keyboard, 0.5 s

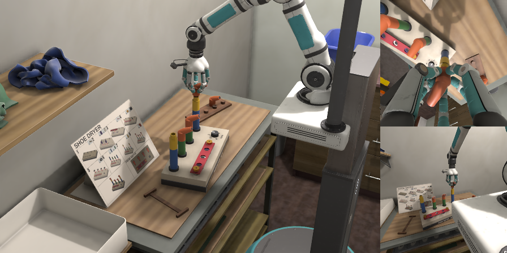R 25 1096 2061, 0 100 -3, 58 3 82, 26, tips 0 -20 146, 20 -6 146, 12 17 146, -13 18 147, -21 -7 147. Base. Camera 1370, 0 53 85, 100 0 0

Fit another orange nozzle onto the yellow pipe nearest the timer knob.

> f6 w2 e1 l2 x15 thumb 0 4 -3 index -5 0 -2 middle -2 -4 -4 ring 3 -5 -4 little 6 2 -5
